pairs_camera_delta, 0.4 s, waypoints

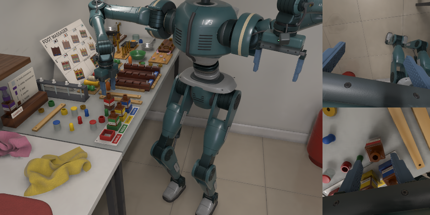R -247 -82 1342, -1 84 54, 56 -44 70, 53. L 354 -110 890, -1 85 53, -82 -31 48, 110. Base. Camera 753, 1 -84 -53

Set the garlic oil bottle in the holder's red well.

R: position x=-4 y=+40 z=+26 rotation rx=-0.1 ry=-1.7 rz=-0.7 | L: position x=+0 y=+0 z=+0 | base forward=+0 left=+0 turn_left=+0.0
